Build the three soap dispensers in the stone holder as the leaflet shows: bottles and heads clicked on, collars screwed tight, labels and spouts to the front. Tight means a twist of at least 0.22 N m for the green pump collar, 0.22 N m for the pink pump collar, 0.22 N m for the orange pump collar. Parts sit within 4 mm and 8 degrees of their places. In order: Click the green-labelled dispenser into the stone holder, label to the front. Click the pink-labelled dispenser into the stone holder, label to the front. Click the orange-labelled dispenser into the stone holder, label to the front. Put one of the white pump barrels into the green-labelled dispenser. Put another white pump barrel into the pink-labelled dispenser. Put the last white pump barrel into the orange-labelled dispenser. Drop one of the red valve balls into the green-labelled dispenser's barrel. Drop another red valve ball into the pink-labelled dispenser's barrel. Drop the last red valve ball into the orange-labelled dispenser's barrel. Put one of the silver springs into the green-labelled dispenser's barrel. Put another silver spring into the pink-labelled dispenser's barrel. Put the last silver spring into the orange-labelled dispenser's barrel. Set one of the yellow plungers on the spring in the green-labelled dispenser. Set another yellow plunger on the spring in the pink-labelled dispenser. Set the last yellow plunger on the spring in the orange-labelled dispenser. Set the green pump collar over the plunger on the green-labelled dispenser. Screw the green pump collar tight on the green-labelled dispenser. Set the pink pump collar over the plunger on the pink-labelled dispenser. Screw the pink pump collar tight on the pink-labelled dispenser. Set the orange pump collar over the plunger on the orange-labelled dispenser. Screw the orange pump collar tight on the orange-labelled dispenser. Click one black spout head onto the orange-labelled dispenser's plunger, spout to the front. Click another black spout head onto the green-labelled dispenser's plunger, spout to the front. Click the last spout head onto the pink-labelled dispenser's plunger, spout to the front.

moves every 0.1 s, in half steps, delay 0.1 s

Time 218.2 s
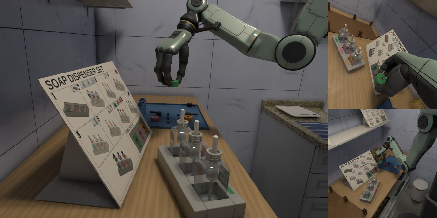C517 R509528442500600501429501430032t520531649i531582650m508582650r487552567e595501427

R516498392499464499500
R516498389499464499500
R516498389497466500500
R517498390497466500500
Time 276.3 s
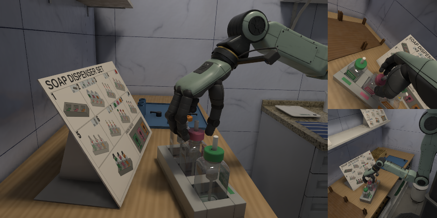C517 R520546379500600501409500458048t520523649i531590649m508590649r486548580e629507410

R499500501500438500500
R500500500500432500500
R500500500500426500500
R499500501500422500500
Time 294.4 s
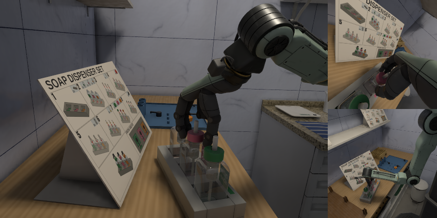C517 R521549379500600500443500582048t518523648i531590650m508590650r487549577e613506403

R499420501500494500500r500500502
R500410508500488500500
R502430537500478500500
R505462567500468500500
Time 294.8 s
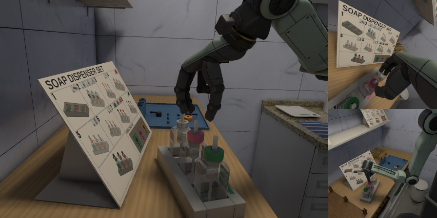C517 R520532381499600500438500578048t519523648i531590650m508590650r487549580e611506401

R507494587500464500500
R509518594500464500500
R507526589501466501500
R505526581501470501500
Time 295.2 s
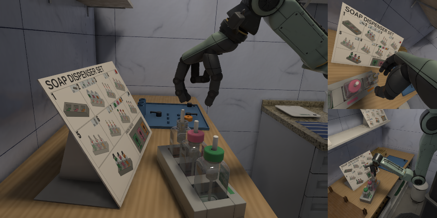C517 R522531399501600499419501559048t519523648i531590650m508590650r486549580e622507409

R505526575501472501500
R505524575501472501500
R506524574501472501500
R505524572501472501500
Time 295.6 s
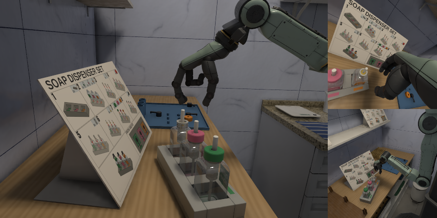C517 R523537416501600500408501539048t519523648i531590650m508590650r486549580e633507410

R505522572501472501500
R505522572501472501500
R505524575500472500500
R504524576500472500500
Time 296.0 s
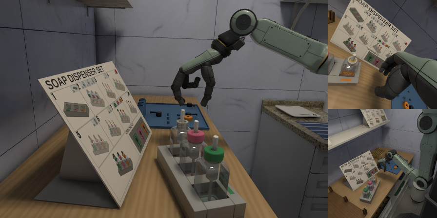C517 R524542432500600500402500518048t519523648i531590650m508590650r486549580e634506406

R505524581501470501500
R507526587501466501500
R509528591503464500500
R506528594501464499500
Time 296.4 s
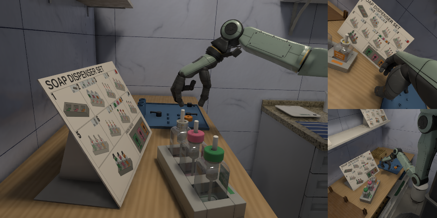C517 R525547450500600499400499494048t519523648i531590650m508590650r486549580e626507408

R506528594501464499500
R506528594501464499500
R506528594501464499500
R506528594503464500500
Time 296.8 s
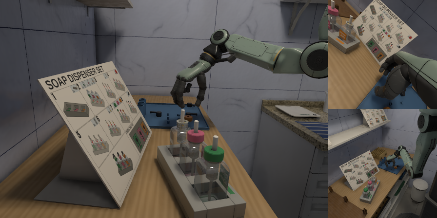C517 R527554471500600499406500467048t519523648i531590650m508590650r486549580e613506421

R507526589501466501500
R508524584500468500500
R505526575501470499500
R503528561501474499500
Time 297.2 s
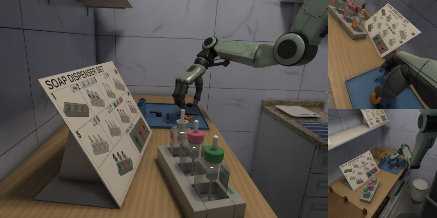C517 R528560490500600499417499444048t519523648i531590650m508590650r486549580e602500440

R504530551501476499500
R503534538501482499500
R502540520
R503532506503498500500
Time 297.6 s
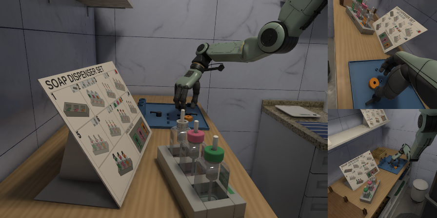C517 R529567500500600499427500431048t519523648i531590650m508590650r486549580e594492455

hold
R499500499
hold
hold
